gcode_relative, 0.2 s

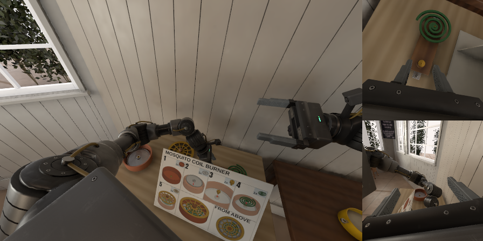R 463 9 488, -23 97 -7, 92 24 30, 110. L 530 105 78, 21 -52 -83, -93 -38 0, 48. Camera 121 48 694, 64 43 -64, 56 -83 0

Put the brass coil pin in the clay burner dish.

T2 G91 G1 X2.7 Y-5.4 Z-15.7 A0.0 B0.0 C0.0 S36.8
